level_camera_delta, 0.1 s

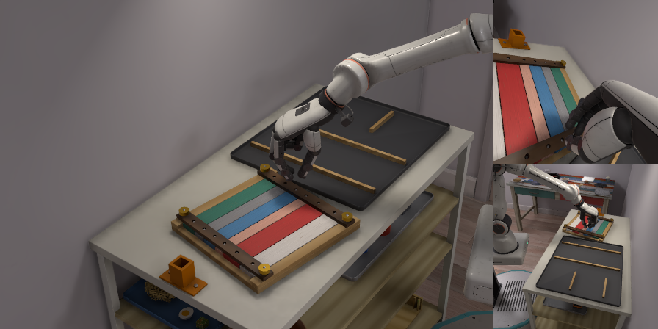R 78 1039 1523, -1 100 0, -99 -1 13, 8, tips 21 52 176, 34 81 178, 9 81 178, -14 57 94, -31 56 85. Base. Camera 1132, -2 55 83, 100 4 0

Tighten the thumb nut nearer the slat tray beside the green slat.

R492499508499483501499t500500500m500500500r500500500l500500500 B500500500
